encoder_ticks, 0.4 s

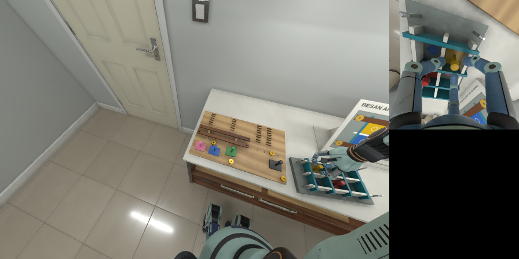R joints 32 26 106 7 39 -31, 397 -258 884, 2 -2 -100, 100 -9 2, 39, tips 0 -28 146, 24 14 146, -23 13 146. Torso joints 239. Base. Head 19 58. Camera 40 233 1473, 51 18 -84, 33 -94 0
2407,2341,3249,2126,2493,1690,39,0,-28,146,24,14,146,-23,13,146,239,0,0,2048,2268,2703

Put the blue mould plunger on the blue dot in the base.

2331,2240,3323,2106,2515,1782,39,0,-28,146,24,14,146,-24,14,146,239,0,0,2048,2268,2703
